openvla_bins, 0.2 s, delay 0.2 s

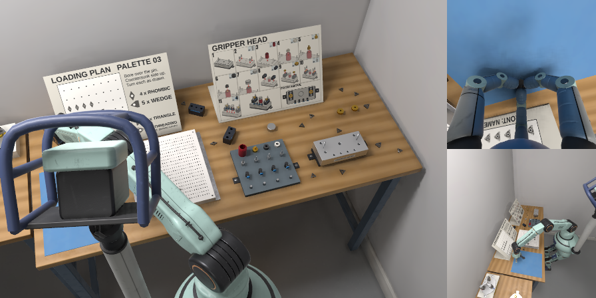R -506 75 1643, 0 56 83, -81 -48 33, 11, tips 0 -14 132, 11 6 132, -11 6 132. Base. Camera 1409, -1 -56 -83

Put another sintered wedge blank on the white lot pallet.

161 128 118 128 111 103 0 128 128 128 128 128 128 128 128 128 128 128 128
